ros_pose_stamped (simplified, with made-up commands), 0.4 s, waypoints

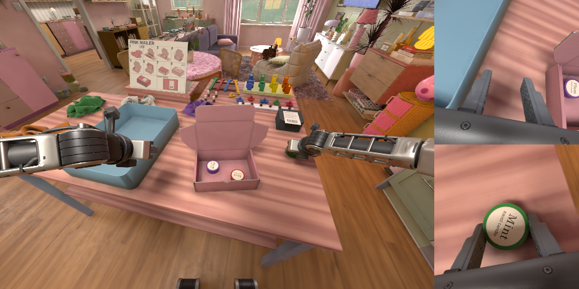R 570 -356 819, 54 -14 -83, -25 -97 0, 54. L 437 224 978, 68 -3 -74, -5 -100 -1, 40. Base. Head 0 45. Camera 121 0 1317, 71 0 -71, 0 -100 0
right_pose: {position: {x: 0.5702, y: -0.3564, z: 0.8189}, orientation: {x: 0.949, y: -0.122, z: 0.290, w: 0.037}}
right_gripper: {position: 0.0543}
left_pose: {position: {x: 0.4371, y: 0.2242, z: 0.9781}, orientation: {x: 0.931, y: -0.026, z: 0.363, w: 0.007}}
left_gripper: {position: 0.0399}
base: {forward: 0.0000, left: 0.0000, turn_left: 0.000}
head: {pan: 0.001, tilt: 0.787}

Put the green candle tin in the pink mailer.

right_pose: {position: {x: 0.5563, y: -0.3356, z: 0.8461}, orientation: {x: 0.949, y: -0.120, z: 0.290, w: 0.037}}
right_gripper: {position: 0.0440}
left_pose: {position: {x: 0.4371, y: 0.2242, z: 0.9780}, orientation: {x: 0.931, y: -0.026, z: 0.363, w: 0.007}}
base: {forward: 0.0002, left: 0.0000, turn_left: -0.001}
head: {pan: 0.002, tilt: 0.787}
